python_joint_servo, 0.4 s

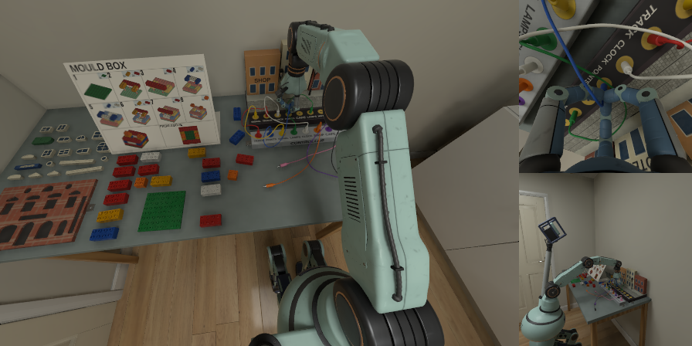R joints -1 40 53 0 75 -11, 625 6 60, 0 0 -100, 98 21 0, 0, tips 0 -10 133, 4 2 133, -8 5 134. Torso joints 139. Base. Camera 51 202 552, 49 -6 -87, -12 -99 0
arm.servo_j([-0.010, 0.707, 0.926, 0.000, 1.307, -0.199])
arm.gripper.move(0.000)
arm.move_thumb(0.000, -0.010, 0.133)
arm.move_index(0.004, 0.002, 0.133)
arm.move_middle(-0.008, 0.005, 0.134)
torso.move(0.139)
base.move(0.000, 0.000, 0.000)

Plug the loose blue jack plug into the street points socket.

arm.servo_j([-0.009, 0.713, 0.932, 0.000, 1.296, -0.200])
arm.gripper.move(0.011)
arm.move_thumb(0.000, 0.007, 0.119)
arm.move_index(-0.017, -0.010, 0.111)
arm.move_middle(0.015, -0.008, 0.111)
